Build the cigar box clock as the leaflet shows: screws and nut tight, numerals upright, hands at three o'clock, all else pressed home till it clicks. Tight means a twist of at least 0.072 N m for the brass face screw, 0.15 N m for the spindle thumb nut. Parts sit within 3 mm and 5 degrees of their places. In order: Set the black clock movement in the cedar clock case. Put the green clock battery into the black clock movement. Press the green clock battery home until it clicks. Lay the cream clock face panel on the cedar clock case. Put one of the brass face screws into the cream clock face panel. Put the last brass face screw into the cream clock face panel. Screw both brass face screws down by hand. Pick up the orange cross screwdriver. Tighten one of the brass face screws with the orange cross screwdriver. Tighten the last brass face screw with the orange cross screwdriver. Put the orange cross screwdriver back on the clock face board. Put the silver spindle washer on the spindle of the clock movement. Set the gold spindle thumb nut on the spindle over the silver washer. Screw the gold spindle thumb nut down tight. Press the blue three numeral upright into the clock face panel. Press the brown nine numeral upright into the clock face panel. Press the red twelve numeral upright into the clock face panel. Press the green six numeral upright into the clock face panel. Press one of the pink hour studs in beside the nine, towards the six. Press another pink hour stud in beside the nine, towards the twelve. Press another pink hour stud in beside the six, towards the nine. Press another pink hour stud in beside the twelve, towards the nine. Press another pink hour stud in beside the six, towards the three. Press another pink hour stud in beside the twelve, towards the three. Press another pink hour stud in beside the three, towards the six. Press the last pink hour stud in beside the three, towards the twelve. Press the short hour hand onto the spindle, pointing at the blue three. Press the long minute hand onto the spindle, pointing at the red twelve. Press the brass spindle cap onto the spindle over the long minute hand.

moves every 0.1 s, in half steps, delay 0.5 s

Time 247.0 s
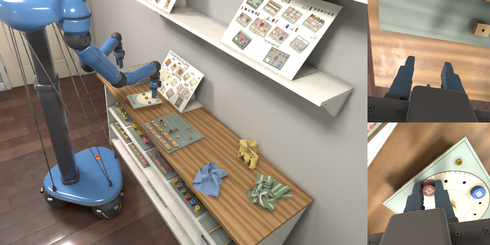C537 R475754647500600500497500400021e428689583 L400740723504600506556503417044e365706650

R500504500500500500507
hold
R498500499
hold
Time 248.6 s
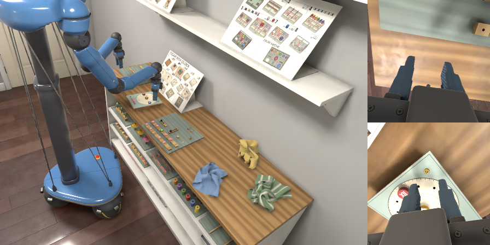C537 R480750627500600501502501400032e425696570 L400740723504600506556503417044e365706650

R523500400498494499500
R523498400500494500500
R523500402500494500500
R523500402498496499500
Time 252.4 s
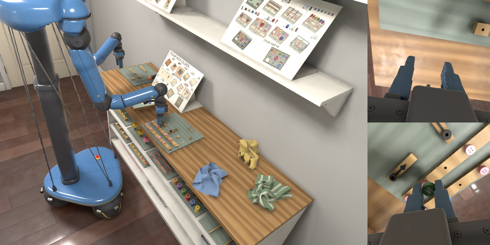C537 R487749573500600499511499401021e414704546 L400740723504600506556503417044e365706650

R446500591501506503500
R446500591501506503500
R446500591500506500500
R446500591500506500500
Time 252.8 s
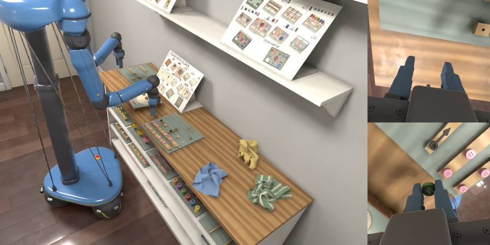C537 R473749596501600500506500400021e410705549 L400740723504600506556503417044e365706650

R444502590502506501500
R447502587502506501500
R458512568502504501500
R473520545502502501500
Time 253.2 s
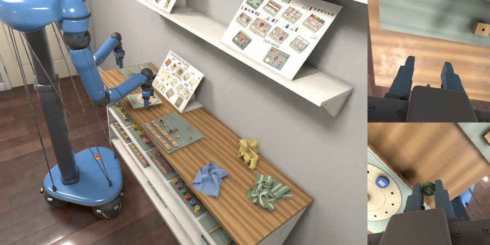C537 R463749613500600499502499400021e410704555 L400740723504600506556503417044e365706650

R487514523502502501500
hold
R500500500
hold
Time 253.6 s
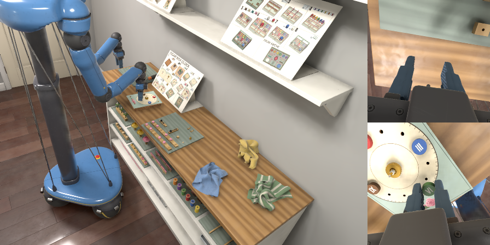C537 R451751632500600499498499400021e411702563 L400740723504600506556503417044e365705650

R498502499
R500508500
R501516498
R501518498
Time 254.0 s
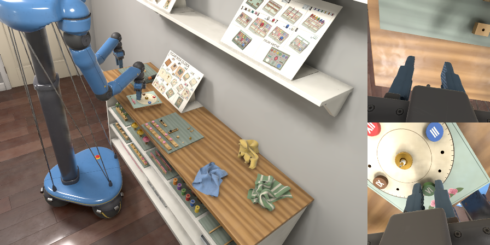C537 R450752634500600500497500400021e411701565 L400740723504600506556503417044e365706650

R500516500
hold
hold
R500500500
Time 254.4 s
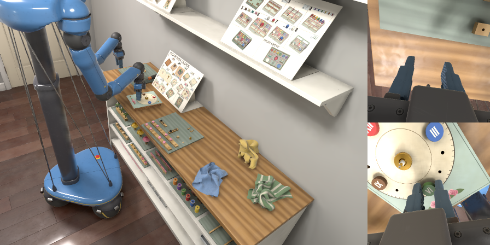C537 R450755634500600500497500400021e411701565 L400740723504600506556503417044e365706650

R498494499
R498492499
hold
hold
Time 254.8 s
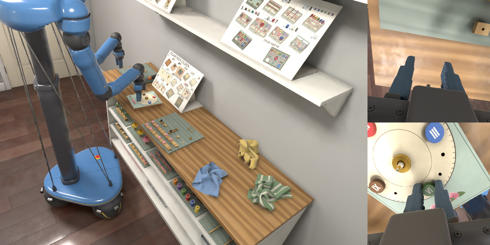C537 R450755634500600500497500400021e411701565 L399740723504600506556503417044e365705650

R500496500
hold
hold
R500502500
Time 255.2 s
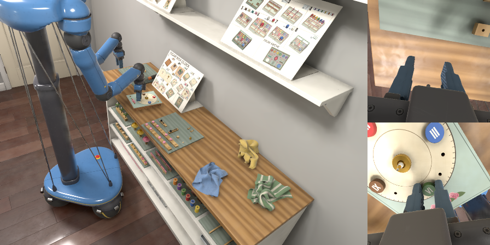C537 R450754634500600500497500400021e411701565 L400740723504600506556503417044e365706650

R500506500500500500515
R500504500500500500507
hold
hold
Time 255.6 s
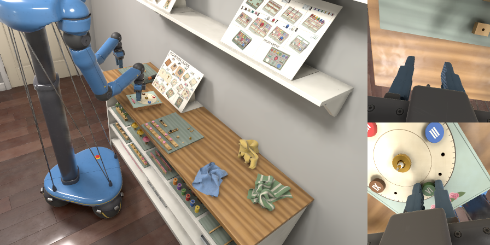C537 R450754634500600500497500400021e411701565 L400740723504600506556503417044e365706650

hold
hold
R499498497500498500500
R503484491500490500500
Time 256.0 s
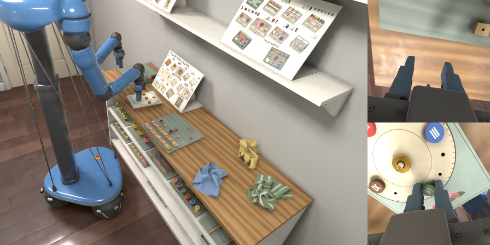C537 R450755634500600500497500400029e411701565 L399740723504600506556503417044e365705650

R509470482500482500500
R519476466500474500503
R529490449500466500500
R534498440500464500500
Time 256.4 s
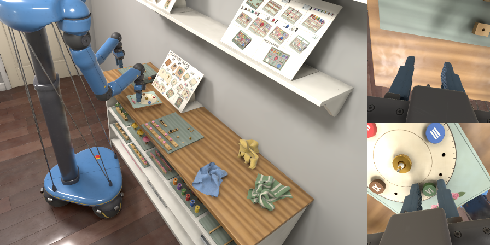C537 R450755634500600500498500400028e411701565 L400740723504600506556503417044e365706650

R533500438500464500500
R533500438500462500495
R533500438498462499500
R534500440498462499500
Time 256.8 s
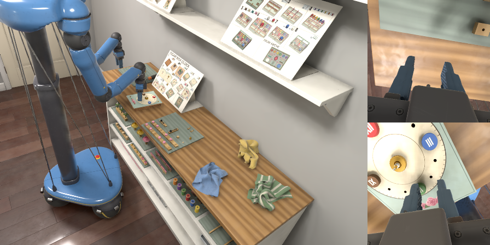C537 R454750627500600500517500402028e410702561 L400740723504600506556503417044e365706650

R534500440500462500505
R535500438500462500500
R533500438499462497500
R533500438499464497500
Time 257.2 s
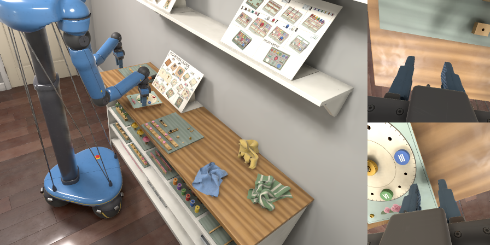C537 R463750611500600500548500412031e409704554 L400740723504600506556503417044e365705650

R533500438498464499500
R533500439498462499500
R534500442500462500500
R530504447500464500500
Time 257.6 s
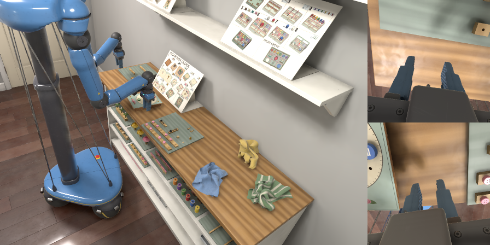C537 R469750599500600500569500427026e408705549 L400740723504600506556503417044e365706650

R525506456498470499500
R514504473498482499500
hold
hold
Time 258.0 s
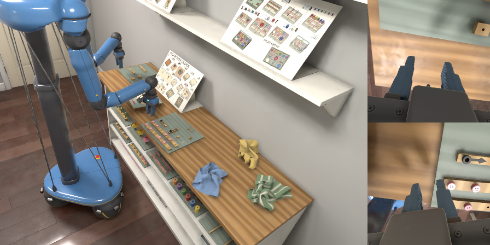C537 R477751586500600500587501450026e409705546 L400740723504600506556503417044e365706650

hold
R500514500
R500530500
R500530500
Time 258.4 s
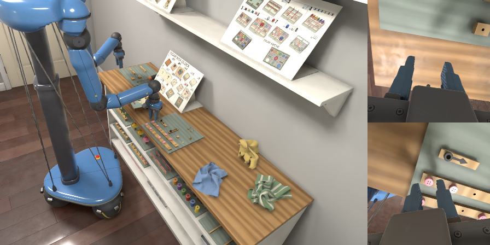C537 R480751579500600500593500463026e409705545 L400740723504600506556503417044e365706650

R500522500501500498500
R499512502
hold
hold
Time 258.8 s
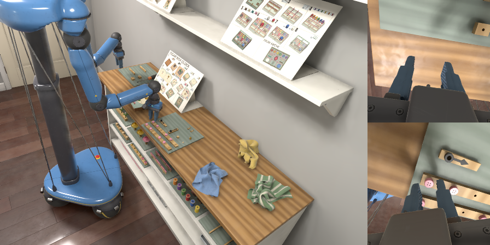C537 R480755579500600500593500463026e409705545 L400740723504600506556503417044e365706650

R501498498500500500474
hold
hold
hold
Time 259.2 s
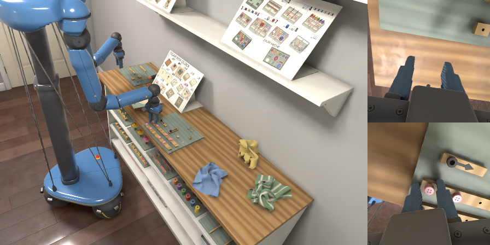C537 R480758580501600500593500463026e408705545 L400740723504600506556503417044e365706650

hold
hold
R500496500
R500476500
R499452504500502500500
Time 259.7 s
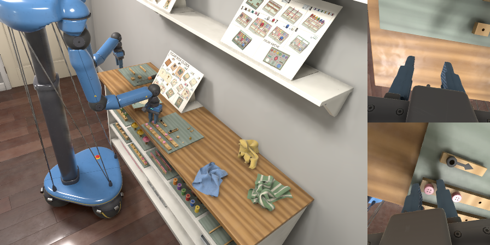C537 R480758579500600500593500463015e408705545 L400740723504600506556503417044e365706650

R491434520500504500500
R481432542499506502500
R469458568499506502500
R462486586500506500500
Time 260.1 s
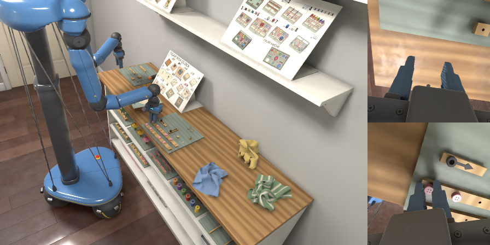C537 R480756580501600500593499463015e408705545 L400740723504600506556503417044e365706650

R460498594500506500500
R459500596502506501500
R457502595502506501500
R457500595501506503500
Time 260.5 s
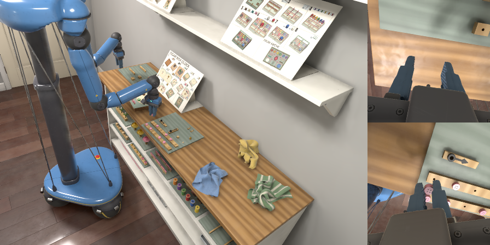C537 R476743588501600500591499459015e410705548 L400740723504600506556503417044e365705650

R459500596501506503500
R459500596502506501500
R459500596
R459502596502504501500
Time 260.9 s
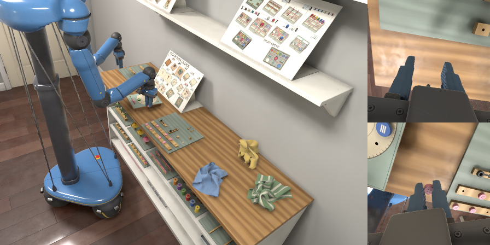C537 R467743609501600499589499455015e412703555 L400740723504600506556503417044e365706650

R460508594502506501500
R463518584502508501500
R476538553
R491550518500502500500
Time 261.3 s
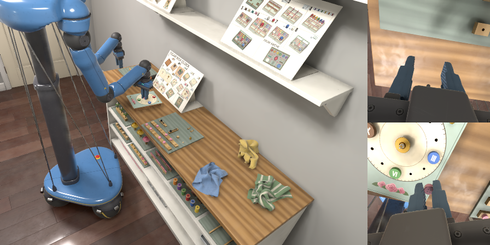C537 R459743628500600499588499452015e414700566 L400740723504600506556503417044e365706650

R500536500
hold
hold
hold
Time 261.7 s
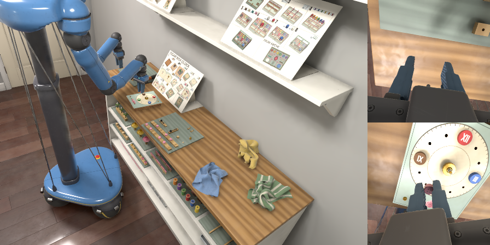C537 R450748648500600500585500448015e415696577 L399740723504600506556503417044e365705650

R500508500500502500500
R500518500
R500518500
R500514500
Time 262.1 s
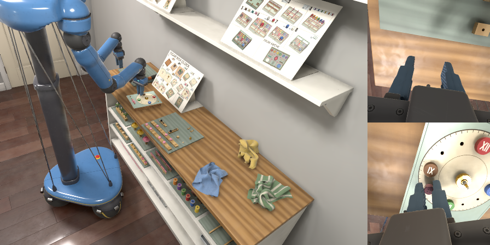C537 R450752648500600500585500448015e415696577 L400740723504600506556503417044e365705650

R500510500
hold
R500502500
R500494500
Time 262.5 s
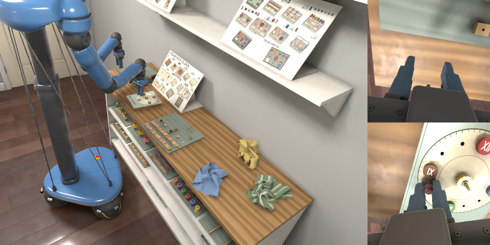C537 R450755648500600499585500447015e415696577 L400740723504600506556503417044e365705650

R500492500
hold
hold
hold
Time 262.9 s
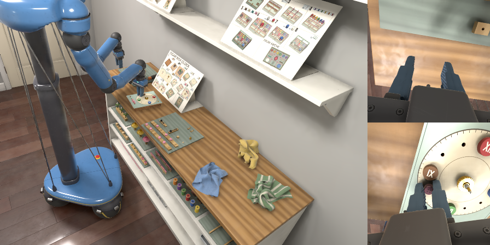C537 R450755648500600500585500447015e415696577 L399740723504600506556503417044e365706650

hold
hold
R500502500
R500506500500500500514
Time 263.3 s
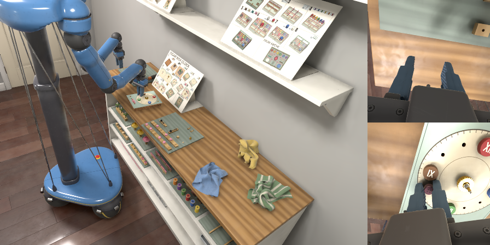C537 R450754648500600500585500447015e415696577 L400740723504600506556503417044e365706650

R500504500500500500507
hold
hold
R501496498
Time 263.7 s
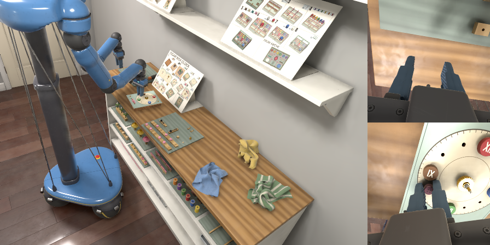C537 R450754648500600500585500447015e415696577 L400740723504600506556503417044e365706650

R499474497500504500500
R500454494500510500504
R508454465500520500500
R518464432500528500500
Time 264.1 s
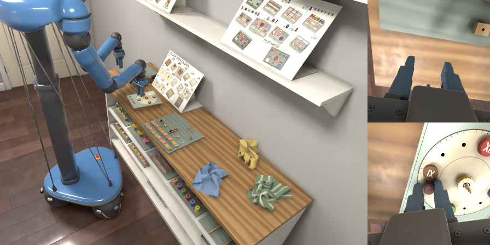C537 R451755648500600500585500447029e415696577 L399740723504600506556503417044e365705650

R523480413500528500500
R526494405500528500500
R525502401500528500500
R525502401498526499500
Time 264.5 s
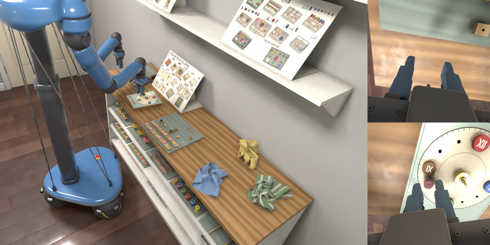C537 R451748647500600500582500442022e415697574 L400740723504600506556503417044e365705650

R525500403498526499500
R527500403498526499500
R527500403498526499500
R525500403500528500500
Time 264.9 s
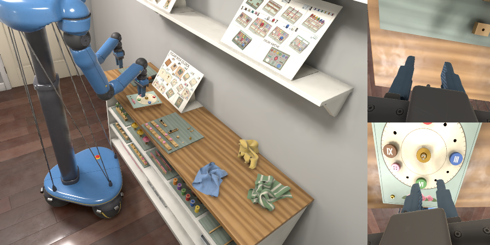C537 R456745627500600501567501426026e411702560 L400740723504600506556503417044e365706650

R525502403500528500500
R527502403497526501500
R527504403497526501500
R524510409498528499500
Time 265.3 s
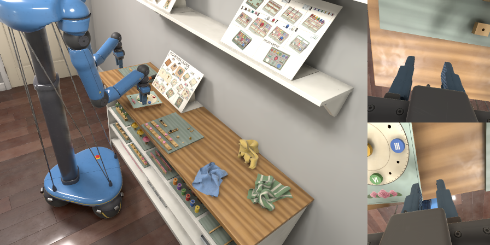C537 R462745606500600500551500414026e407705549 L400740723504600506556503417044e365705650

R517528436498526499500
R510540465498520499500
R504528484498510499500
R501510496
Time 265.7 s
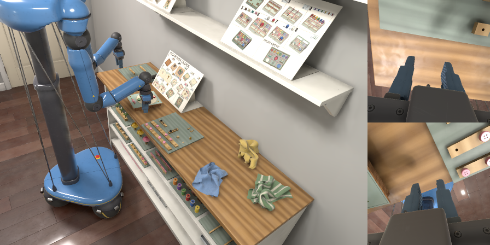C537 R468745584499600501532501405026e402706542 L400740723504600506556503417044e365705650

hold
hold
R500514500
R500528500501500498500
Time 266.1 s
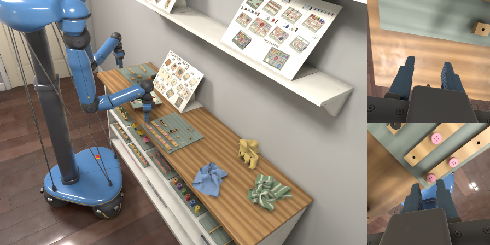C537 R471751572499600500515500401026e399706540 L400740723504600506556503417044e365706650

R500530500
R500522500
R500510500
hold
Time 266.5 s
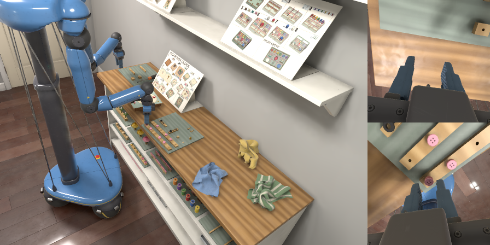C537 R471752572500600500515500401026e399706540 L400740723504600506556503417044e365705650

R500500500
R500500500500500500474
hold
hold
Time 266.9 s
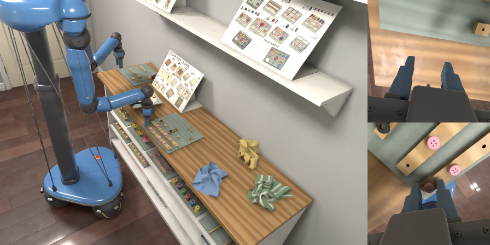C537 R471758572500600500515500401026e398706540 L400740723504600506556503417044e365706650

hold
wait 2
R500486500
R500464500500502500500
R498444510
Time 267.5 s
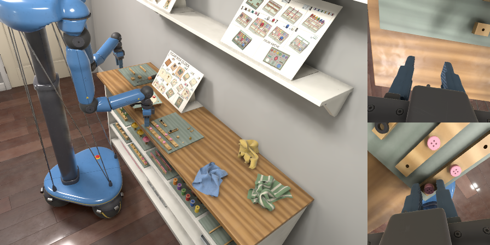C537 R471758572500600500515500401015e398706540 L400740723504600506556503417044e365706650

R496432528500504500500
R495442554500506500500
R492472580499506502500
R491494597499506502500
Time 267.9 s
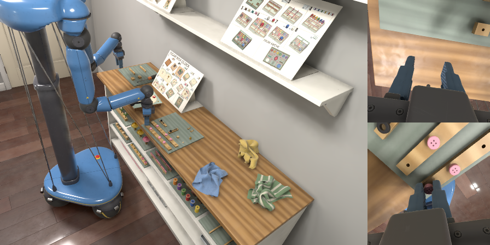C537 R471754572501600500514500401015e398706540 L400740723504600506556503417044e365706650

R491500601502506501500
R491500601502504501500
R489500600502504501500
R489500600502506501500
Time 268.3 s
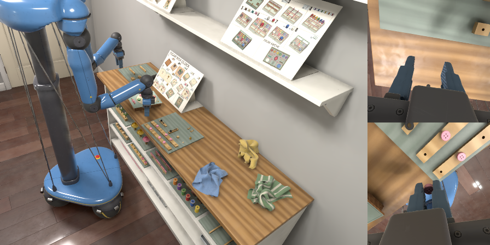C537 R470743586501600499510499401015e404706544 L399740723504600506556503417044e365706650

R491500601502506501500
R491500601502504501500
R491500601502504501500
R489500600500506500500
